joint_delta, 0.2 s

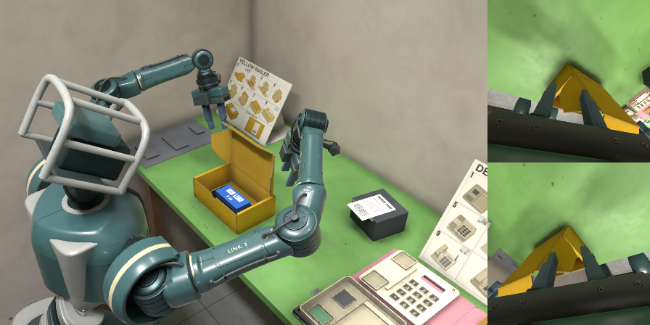R joints 108 29 -87 70 -65 91 -107, 542 -105 1009, 2 35 -94, -46 -83 -32, 40. L joints 113 38 -100 61 123 -95 49, 559 231 1007, -2 -35 -94, 39 -87 32, 40. Torso joints 256. Base. Camera -250 -874 1816, 52 63 -57, 77 -64 0

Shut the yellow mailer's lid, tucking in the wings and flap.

R497464500461497499496515 L494474504482499505509515 B500500500
